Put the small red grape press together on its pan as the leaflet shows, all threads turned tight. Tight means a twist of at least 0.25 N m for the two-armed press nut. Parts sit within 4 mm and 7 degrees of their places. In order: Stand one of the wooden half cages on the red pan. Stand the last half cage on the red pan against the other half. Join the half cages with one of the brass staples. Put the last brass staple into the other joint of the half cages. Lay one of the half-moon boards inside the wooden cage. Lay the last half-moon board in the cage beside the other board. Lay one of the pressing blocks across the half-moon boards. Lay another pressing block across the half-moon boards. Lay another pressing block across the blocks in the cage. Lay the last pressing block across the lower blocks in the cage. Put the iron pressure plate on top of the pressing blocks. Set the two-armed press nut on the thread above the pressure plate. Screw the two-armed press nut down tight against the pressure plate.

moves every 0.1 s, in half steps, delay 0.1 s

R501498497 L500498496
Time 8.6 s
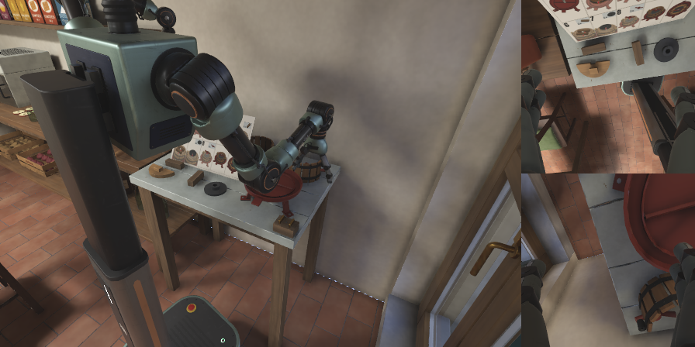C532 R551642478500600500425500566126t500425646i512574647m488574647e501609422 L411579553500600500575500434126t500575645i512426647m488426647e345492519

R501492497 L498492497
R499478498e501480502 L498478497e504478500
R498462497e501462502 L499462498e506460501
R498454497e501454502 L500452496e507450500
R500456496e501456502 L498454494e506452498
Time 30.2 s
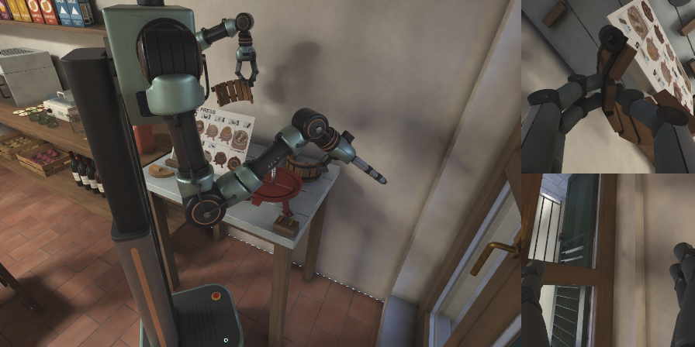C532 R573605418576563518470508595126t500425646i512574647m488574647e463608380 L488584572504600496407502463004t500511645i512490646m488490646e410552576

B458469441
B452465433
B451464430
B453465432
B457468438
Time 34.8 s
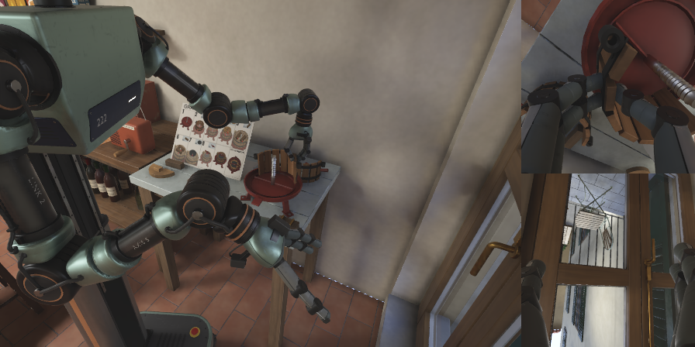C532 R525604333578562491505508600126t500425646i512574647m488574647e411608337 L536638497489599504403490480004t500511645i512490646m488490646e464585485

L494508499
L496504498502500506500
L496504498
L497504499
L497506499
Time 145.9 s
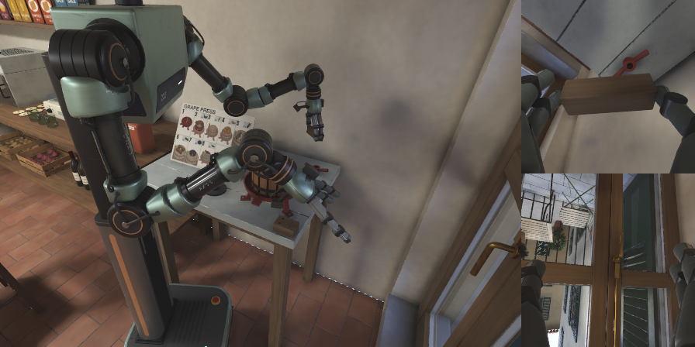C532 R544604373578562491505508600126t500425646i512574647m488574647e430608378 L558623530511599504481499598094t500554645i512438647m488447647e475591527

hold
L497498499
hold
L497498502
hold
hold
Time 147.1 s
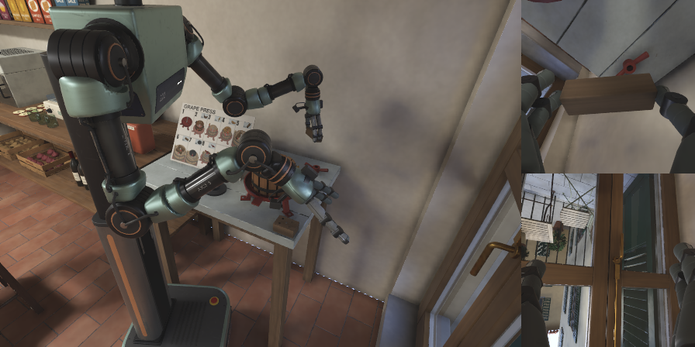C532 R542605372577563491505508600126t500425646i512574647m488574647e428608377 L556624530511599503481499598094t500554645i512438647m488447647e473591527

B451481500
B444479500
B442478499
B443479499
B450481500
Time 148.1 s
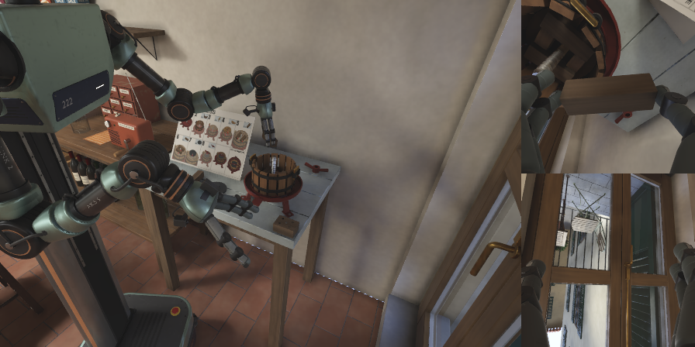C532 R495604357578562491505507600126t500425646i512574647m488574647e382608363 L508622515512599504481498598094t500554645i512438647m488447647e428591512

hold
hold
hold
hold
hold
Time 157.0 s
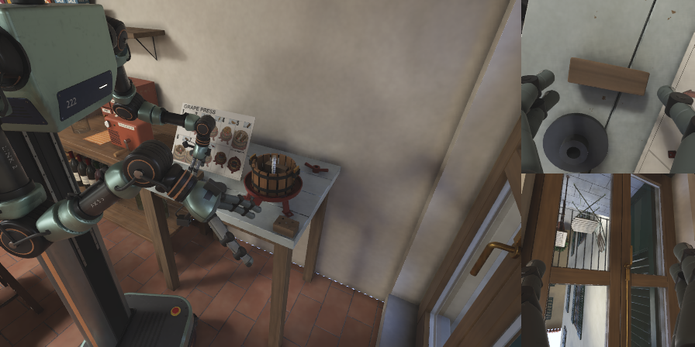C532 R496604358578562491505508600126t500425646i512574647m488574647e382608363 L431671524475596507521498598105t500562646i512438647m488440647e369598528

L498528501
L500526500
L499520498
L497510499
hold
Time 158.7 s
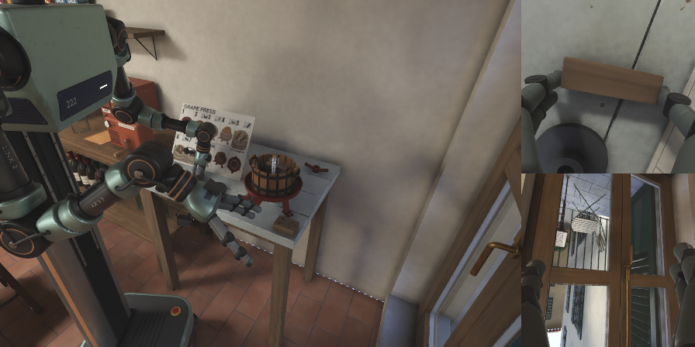C532 R496604358578562491505508600126t500425646i512574647m488574647e382608363 L431678524475597508521497598096t500557645i512449647m488439647e369600524

hold
L499494498
L499488498
L497476499
L500462500
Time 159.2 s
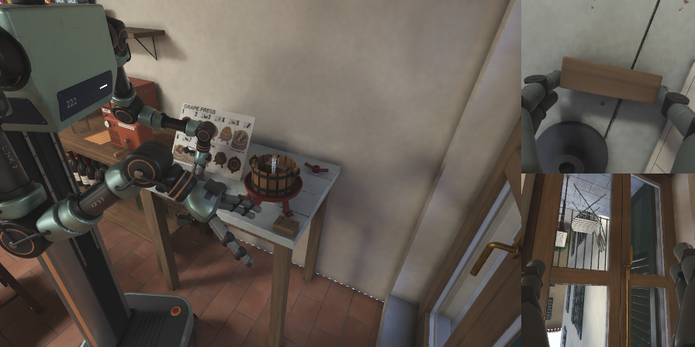C532 R496604358578562491505508600126t500425646i512574647m488574647e382608363 L431676524475597508521497598095t500556645i512449647m488439647e369599525

L515444493497492499500
L534426486494482499500
L556410476493470497500
L570402469492460498500
L581400460490454499500
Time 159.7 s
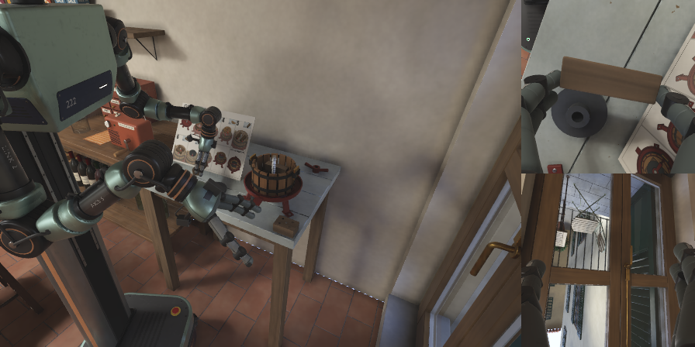C532 R496604358578562491505508600126t500425646i512574647m488574647e382608363 L440659520476597500505501600095t500556645i512449647m488439647e374597531

L588406453490450499500
L595422444489450498500
L600436441488450496500
L603446438487450494500
L605450434486448497500
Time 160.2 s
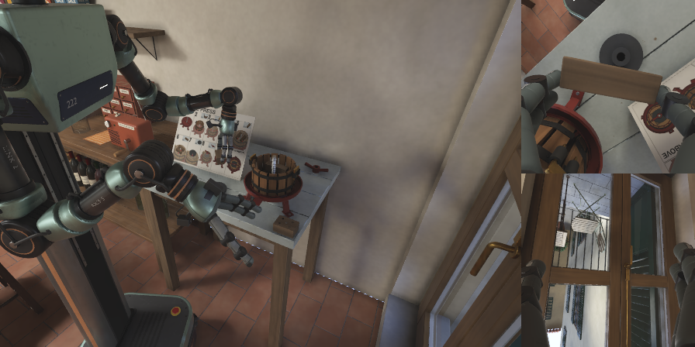C532 R496604358578562491505508600126t500425646i512574647m488574647e382608363 L465639507483597481462511592095t500556645i512449647m488439647e396598528

L606452432485446503500
L604456436487444509500
L607466445495440515500
L609478456505442518500
L595494474514454517500
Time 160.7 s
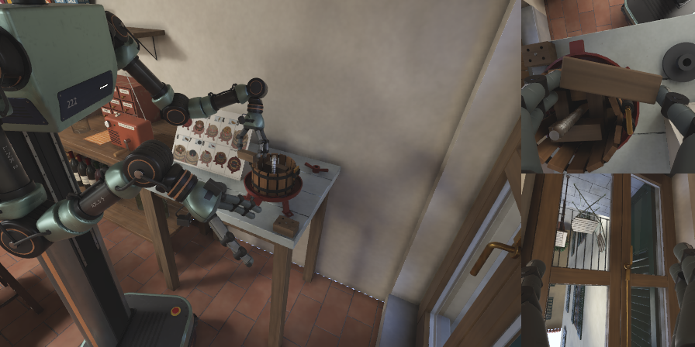C532 R496604358578562491505508600126t500425646i512574647m488574647e382608363 L495628491490593466420513559095t500556645i512449647m488439647e421595512

L576504489518466512500
L552508500514478507500
L535506503512484504500
L521506503508490502500
L514508500506494501500
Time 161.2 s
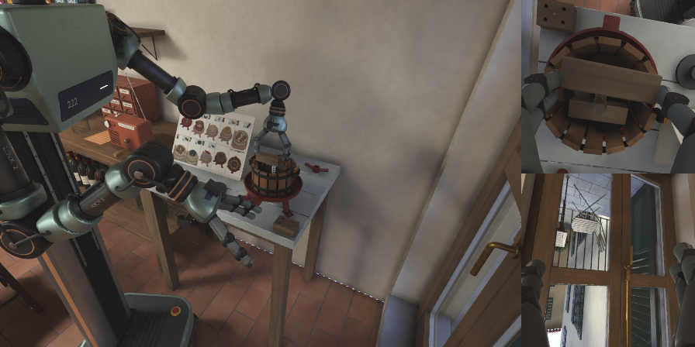C532 R496604358578562491505508600126t500425646i512574647m488574647e382608363 L512630489487596474408498538095t500556645i512449647m488439647e439584501

L507508500
L501504502
L498502501
hold
hold
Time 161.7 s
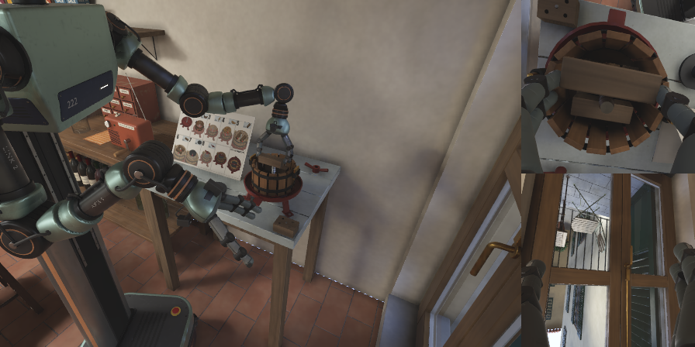C532 R496604358578562491505508600126t500425646i512574647m488574647e382608363 L514632489487596475407497537095t500556645i512449647m488439647e441582500

hold
L497500502498496501500
L498504504
L498510504
L497512502
L497516502498500501500
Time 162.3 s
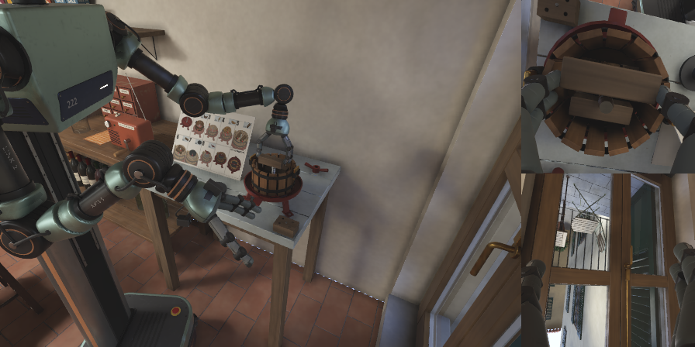C532 R496604358578562491505508600126t500425646i512574647m488574647e382608363 L514633489487596474406497535095t500556645i512449647m488439647e441582500

L498520501494500502500
L498530501492498503500
L498536501493498504500
L498540501495500503500
L497538499
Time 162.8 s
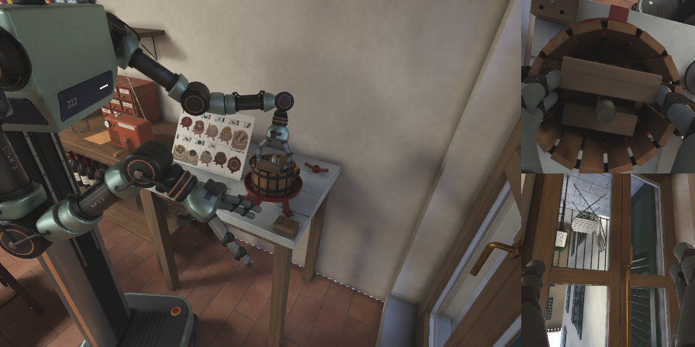C532 R496604358578562491505508600126t500425646i512574647m488574647e382608363 L514641490485594469406496535095t500556645i512449647m488439647e444579501

L496526498505500497500
L495514496508500495500
L496508498508500495500
L494506499505500497500
hold
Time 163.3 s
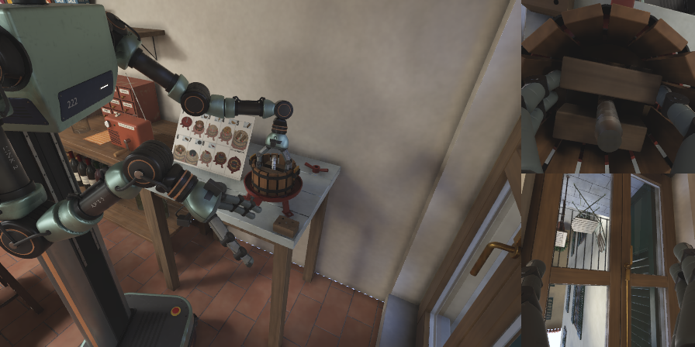C532 R496604358578562491505508600126t500425646i512574647m488574647e382608363 L514647490487595473406497535095t500556645i512449647m488439647e442581499

L497500499
hold
hold
Lt500506500i500496500
Lt500508500i500493500
Lt500508499i500491500
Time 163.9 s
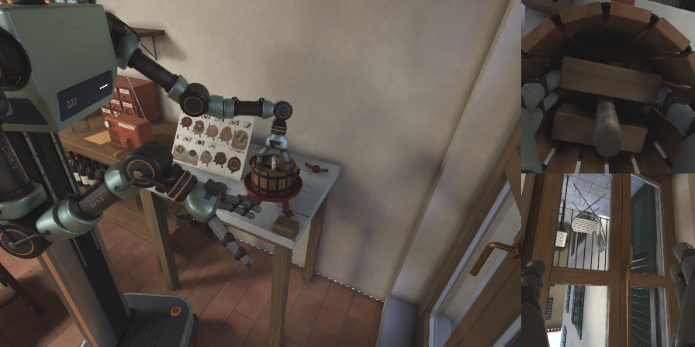C532 R496604357578562491505508600126t500425646i512574647m488574647e382608363 L514648490487596474406497535098t500558645i512447647m488439647e442581499

Li500495500
Lt500499500i500500499
Lt500497501i500504499
Li500504499
Li500502500
hold
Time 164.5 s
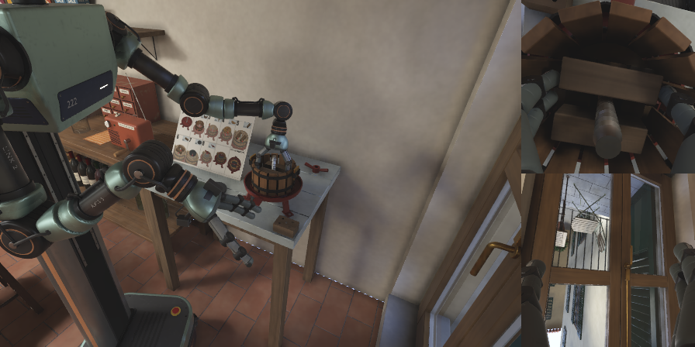C532 R496604358578562491505508600126t500425646i512574647m488574647e382608363 L514648490487596474406497535102t500561645i512445647m488439647e442581499

Li500499500
Lt500499500
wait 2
L498494501
L499488503
L498478504
L498468504
L498454501
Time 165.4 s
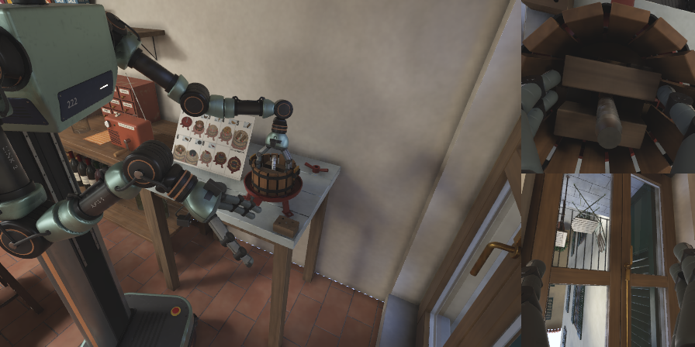C532 R496604358578562491505508600126t500425646i512574647m488574647e382608363 L514645490487596474406497535101t500560645i512445647m488439647e442582500

L498442501
L497446499
L496462500
L497480499
hold
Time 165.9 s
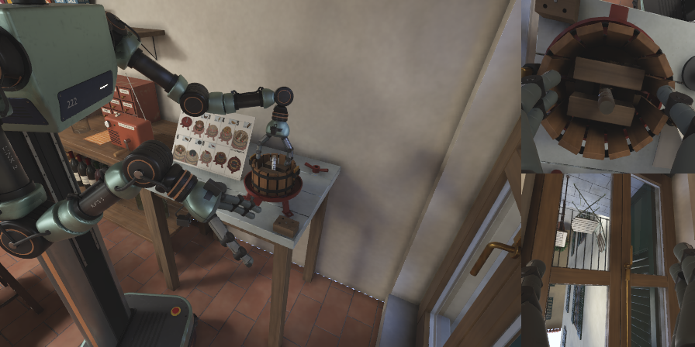C532 R496604358578562491505508600126t500425646i512574647m488574647e382608363 L514634490487596474406497535101t500560645i512445647m488439647e442582501

hold
hold
L493488504t500491500i500508500m500508500
L486480511499498498500t500488500i500512500m500512500
L473472529493494497500t500489500i500512500m500512500
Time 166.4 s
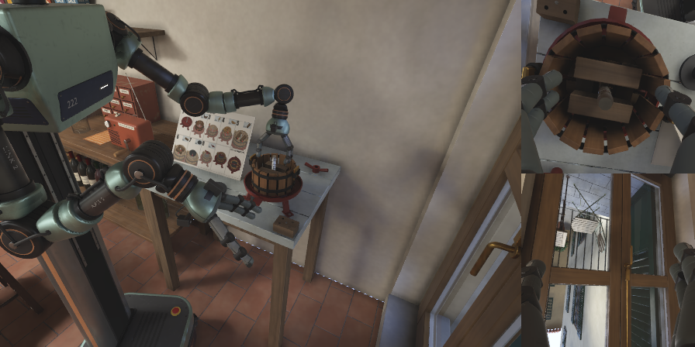C532 R496604357578562491505508600126t500425646i512574647m488574647e382608363 L514632491487596474406497534093t500555646i512448647m488443647e442582501

L458470546491490497500t500493500i500510500m500512500
L441466567491488494500t500496500i500505500m500512500
L427470571496488493500t500496500i500504500m500505500
L415486552515492493500t500494500m500505500
L407508529533494493500t500501500i500503500
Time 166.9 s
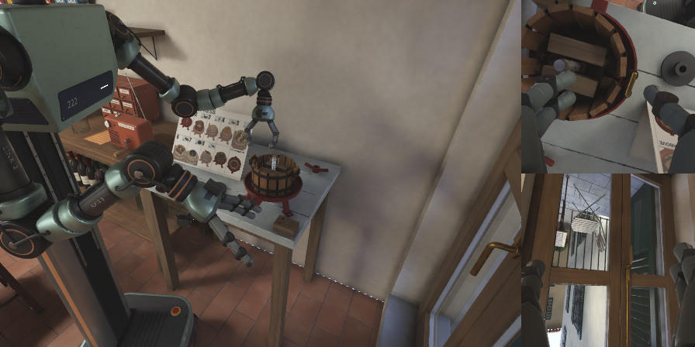C532 R496604358578562491505508600126t500425646i512574647m488574647e382608363 L500625505495595469403503526069t500545646i512460647m488458647e428589517

L394522506536490493500t500492499i500509499m500511499
L386524497530484495500t500498500i500502500m500502500
L377528498522478498500t500489499i500506499m500506499
L372534501516476502500t500500501i500496500m500497500
L388556503508478505500t500501500
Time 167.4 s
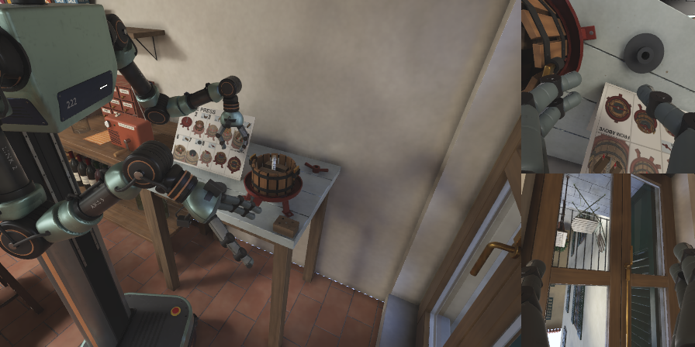C532 R496604357578562491505508600126t500425646i512574647m488574647e382608363 L468633507501600497401502511054t500537645i512466646m488465646e393599525

L407586500505482504500
L440610499504486502500
L465622497503492501500
L484618498
L494604499
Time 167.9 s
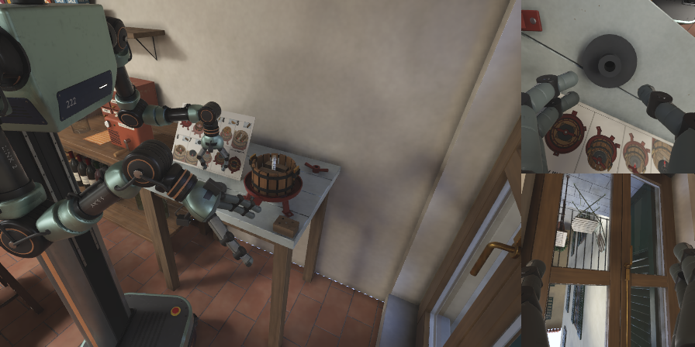C532 R496604357578562491505508600126t500425646i512574647m488574647e382608363 L453661507500600500400500500061t500540645i512462646m488462646e375603518

L497576499
L497546499
L497520499
hold
hold
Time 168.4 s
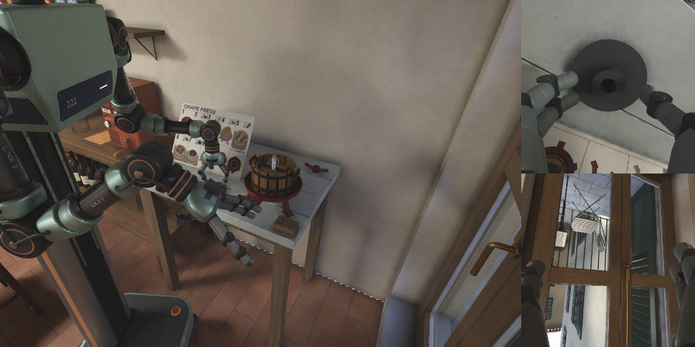C532 R496604358578562491505508600126t500425646i512574647m488574647e382608363 L453673507500600500400500500061t500540645i512462646m488462646e374605514

hold
hold
L498504504t500496500i500504500m500504500
L500510507t500495500i500505500m500505500
L499518506t500495500
L499522503t500495500i500505500m500505500
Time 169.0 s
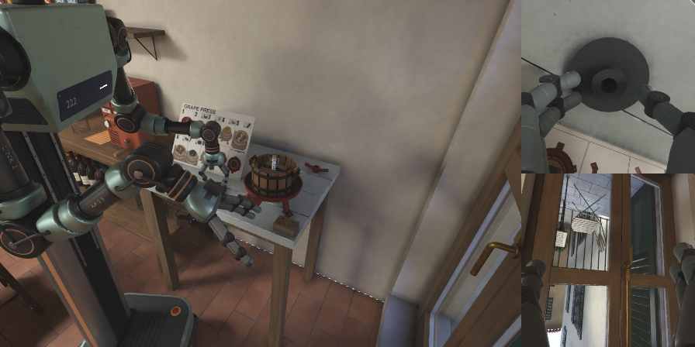C532 R496604358578562491505508600126t500425646i512574647m488574647e382608363 L453675508500600500400500500054t500536645i512465646m488465646e374605514

L497520499t500495500i500505500m500505500
L497516499502500499500t500495500
Lt500495500i500504500m500505500
Lt500495500i500504500m500504500
Lt500499500i500504500m500504500
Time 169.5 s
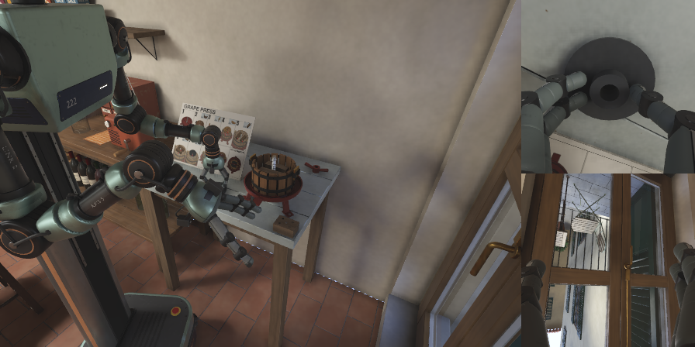C532 R496604358578562491505508600126t500425646i512574647m488574647e382608363 L453679508500600501400500500040t500529645i512472646m488472646e375605512

Lt500501500i500504500m500504500
Li500504500m500504500
Li500504500m500504500
Li500504500m500504500
Li500504500m500504500
Li500504500m500504500
Lt500499500i500499500m500499500
Lt500490498i500506498m500506498
L497494499t500481495i500512496m500512496
L498486501t500476492i500518494m500518494
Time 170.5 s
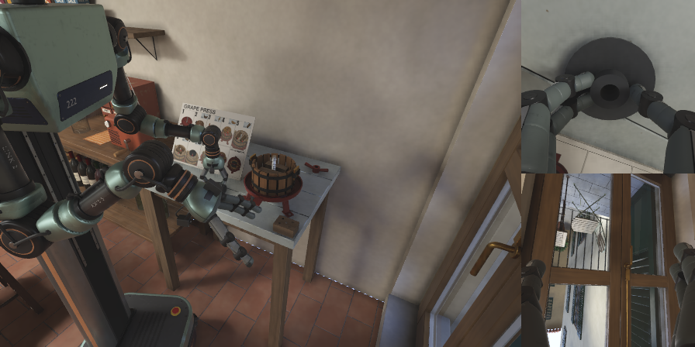C532 R496604358578562491505508600126t500425646i512574647m488574647e382608363 L453679508500600501400500500033t500529645i512479646m488479646e375605512

L500472500
L500452500t500477491i500519493m500519493
L499416498i500519493
L499384498
L499368498
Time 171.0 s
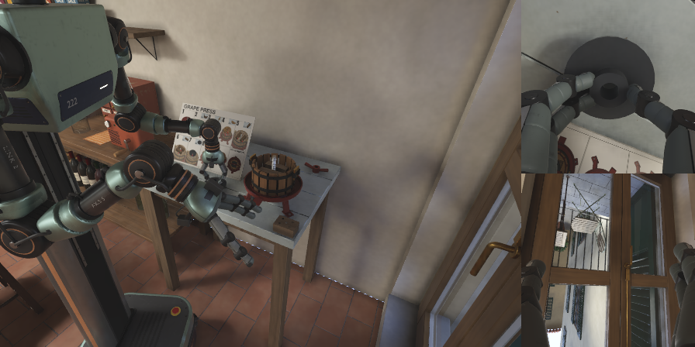C532 R496604358578562491505508600126t500425646i512574647m488574647e382608363 L453666508500600501400500500029t500526645i512480646m488481646e374603519

L502362499
L516362499498498501500
L537368495496496500500
L574400490492490498500
L607434486487486494500
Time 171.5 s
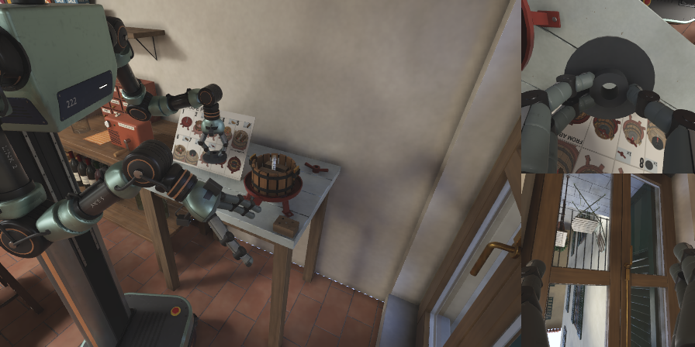C532 R496604358578562491505508600126t500425646i512574647m488574647e382608363 L457635508500600499400500499029t500526645i512480646m488481646e383598530

L627462480488486493500
L629478479493486493500
L628480470497484495500
L625476462502484496500
L612478456507486500500
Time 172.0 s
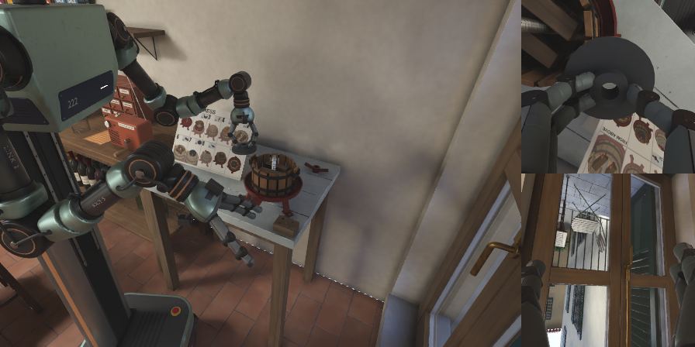C532 R496604358578562491505508600126t500425646i512574647m488574647e382608363 L493625502505599492401504484029t500526645i512480646m488481646e419597510

L594484458509486503500
L576490463509486506500
L558494472509490506500
L534500483508494505500
L513504494
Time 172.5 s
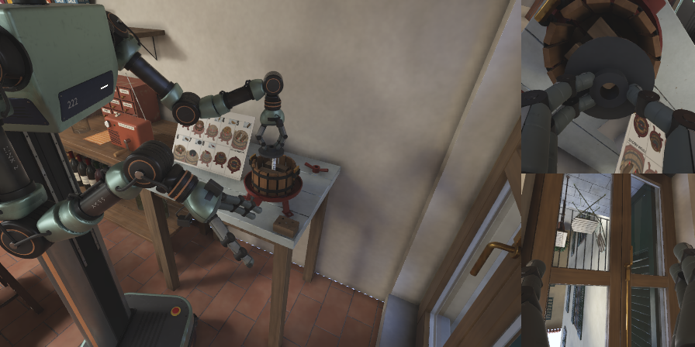C532 R496604357578562491505508600126t500425646i512574647m488574647e382608363 L515624494500600499404500473029t500526645i512480646m488481646e438586495

L502504499
hold
hold
hold
hold
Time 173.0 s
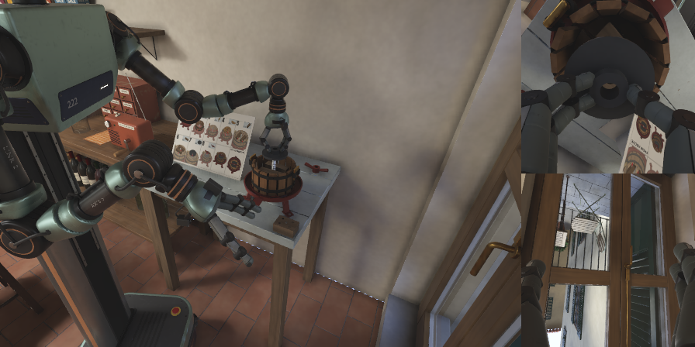C532 R496604358578562491505508600126t500425646i512574647m488574647e382608363 L516625493500600500404500473029t500526645i512480646m488481646e438586494

hold
L494496499
L493498500499498498500
L493500500
L496502500
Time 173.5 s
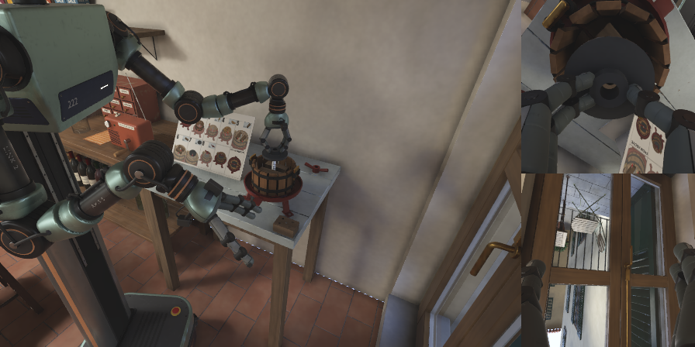C532 R496604358578562491505508600126t500425646i512574647m488574647e382608363 L516626493500600500404500472029t500526645i512480646m488481646e438587494

L497508499
L496516498
L496526498
L497532499
L496534500
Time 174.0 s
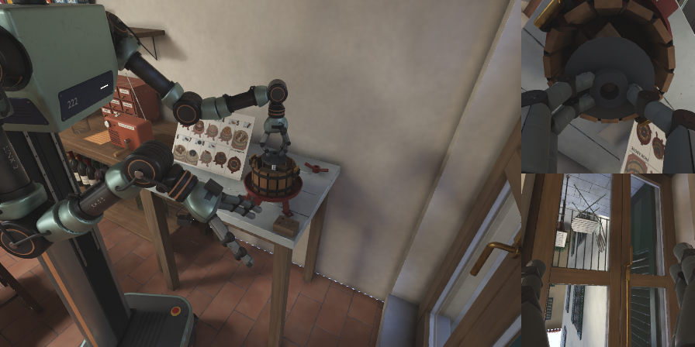C532 R496604358578562491505508600126t500425646i512574647m488574647e382608363 L516632493501600500404500472029t500526645i512480646m488481646e436588494

L496534500
L497526499
L497514499
L496506498
L496502498
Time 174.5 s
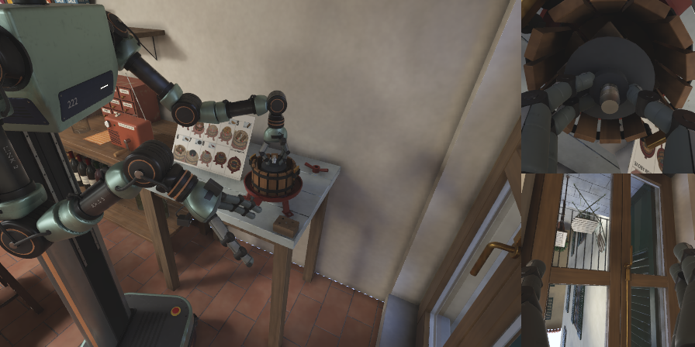C532 R496604358578562491505508600126t500425646i512574647m488574647e382608363 L516640493500600500404500472029t500526645i512480646m488481646e435589494

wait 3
L498498501t500483494i500515495m500513496
Lt500494499i500505499m500504499
Lt500501500i500499500m500499500
Lt500502500i500498500m500498500
Lt500503500i500497500m500497500
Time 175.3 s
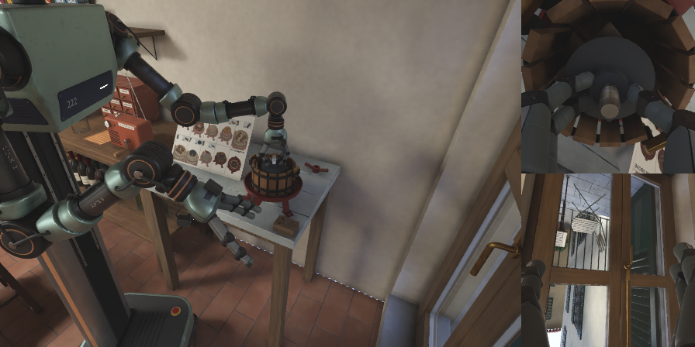C532 R496604357578562491505508600126t500425646i512574647m488574647e382608363 L516640493501600500404501472034t500529645i512477647m488479646e435589494

Lt500503500i500496500m500496500
Lt500507500i500491500m500490500
Lt500504500
Lt500501500m500493500
hold
L497498499
